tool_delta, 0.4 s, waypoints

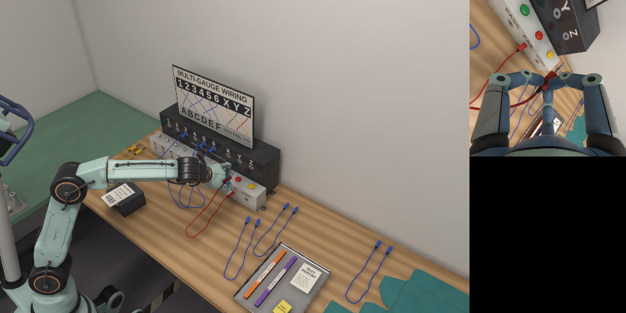R -51 970 1010, 46 70 55, 89 -36 -28, 11, tips 0 -15 133, 8 5 127, -13 8 133. Base. Camera 1186, -2 65 76, 100 3 0

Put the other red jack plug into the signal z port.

R537505578504493500490t500509493i499500502m511488489 B500500500
